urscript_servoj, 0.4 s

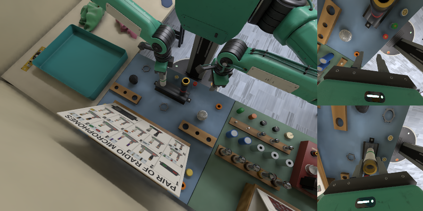R joints 116 25 -113 125 -77 68 -17, 419 -56 149, 1 -1 -100, -94 -34 -1, 39. L joints 99 49 -97 142 94 -86 33, 351 170 146, 0 0 -100, -86 -51 0, 40. Torso joints 581. Base. Camera 735 149 745, -26 -21 -94, -54 84 -4
servoj([2.0185, 0.4311, -1.9749, 2.1747, -1.3502, 1.1887, -0.2955]) # right
rq_move(165) # right
servoj([1.7344, 0.8538, -1.6871, 2.4830, 1.6356, -1.4931, 0.5798]) # left
rq_move(161) # left
set_torso([0.581])
set_base([0.000, 0.000, 0.0000])

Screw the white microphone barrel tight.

servoj([2.0201, 0.4309, -1.9755, 2.1748, -1.3482, 1.1891, -0.2823]) # right
rq_move(139) # right
set_base([0.000, 0.000, 0.0001])
